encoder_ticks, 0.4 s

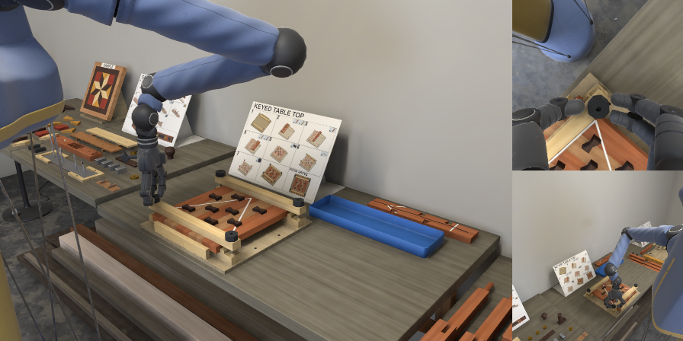R joints 60 51 -102 130 -73 -37 149, 406 -237 86, -1 0 -100, 96 26 -1, 38, tips 0 -31 159, 15 29 160, -15 30 161. Torso joints 902. Base. Camera -776 -992 724, 88 31 -37, 32 -95 -2
2732,2634,883,3522,1218,1631,3747,38,0,-31,159,15,29,160,-15,30,161,902,0,0,2048

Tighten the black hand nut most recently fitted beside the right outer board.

2735,2636,884,3526,1214,1634,3748,42,0,-33,158,15,31,160,-15,32,161,902,0,0,2048
